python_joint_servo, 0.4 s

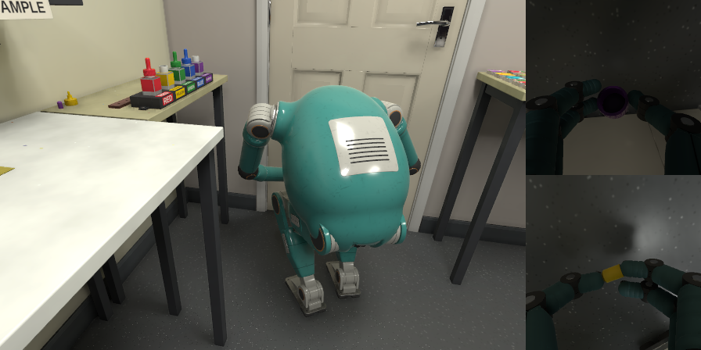R joints 46 50 -58 102 -158 63 28, 307 -212 58, -1 0 -100, -77 -64 0, 14, tips 0 -18 129, 12 14 131, -12 12 130. L joints 76 23 -65 74 -150 69 127, 471 4 84, 8 -4 -100, 55 84 1, 29, tips 0 24 146, 12 -21 147, -12 -22 147. Torso joints 26. Base. Camera -905 459 1056, 87 -18 -46, -20 -98 1
right.servo_j([0.802, 0.870, -1.005, 1.778, -2.757, 1.099, 0.489])
right.gripper.move(0.014)
right.move_thumb(0.000, -0.018, 0.129)
right.move_index(0.012, 0.014, 0.131)
right.move_middle(-0.012, 0.012, 0.130)
left.servo_j([1.335, 0.409, -1.129, 1.291, -2.610, 1.201, 2.213])
left.gripper.move(0.029)
left.move_thumb(0.000, 0.024, 0.146)
left.move_index(0.012, -0.021, 0.147)
left.move_middle(-0.012, -0.022, 0.147)
torso.move(0.026)
base.move(0.000, 0.000, 0.000)

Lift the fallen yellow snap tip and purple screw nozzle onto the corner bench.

right.servo_j([0.802, 0.870, -1.005, 1.779, -2.757, 1.099, 0.490])
right.gripper.move(0.011)
right.move_thumb(0.000, -0.017, 0.128)
right.move_index(0.012, 0.012, 0.130)
left.servo_j([1.334, 0.409, -1.130, 1.292, -2.611, 1.201, 2.213])
left.gripper.move(0.026)
left.move_thumb(0.000, 0.022, 0.145)
left.move_middle(-0.012, -0.020, 0.147)
base.move(-0.047, -0.010, 0.162)
